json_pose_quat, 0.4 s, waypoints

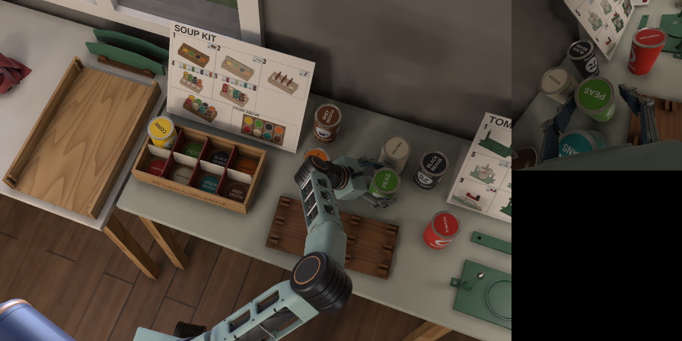R 628 -339 94, 35 -64 -68, -88 -48 0, 97. Camera -12 -242 1575, 37 15 -92, 26 -96 -6
{"arm": {"position": [0.628, -0.339, 0.094], "rotation": [0.203, 0.788, -0.469, 0.343], "gripper": 0.097}}

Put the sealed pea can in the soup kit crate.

{"arm": {"position": [0.628, -0.339, 0.095], "rotation": [0.204, 0.790, -0.467, 0.343], "gripper": 0.057}}
